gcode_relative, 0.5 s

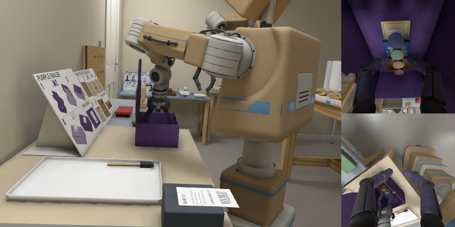R 370 -236 210, 0 0 -100, -100 -5 0, 23, tips 0 -20 146, 0 19 146. L 432 18 45, 15 -18 -97, 77 64 0, 39, tips 0 28 146, 0 -28 147. Base. Camera -312 954 346, 58 -79 -19, -80 -60 6

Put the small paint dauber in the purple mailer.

T1 G91 G1 X-0.4 Y-0.1 Z0.1 A0.0 B0.0 C0.0 S23.3
T2 G91 G1 X-14.7 Y17.7 Z63.4 A0.0 B-0.1 C-4.5 S29.4
T2 M100 (thumb) 0.0 -4.4 -0.4
T2 M100 (index) 0.0 4.9 -1.1
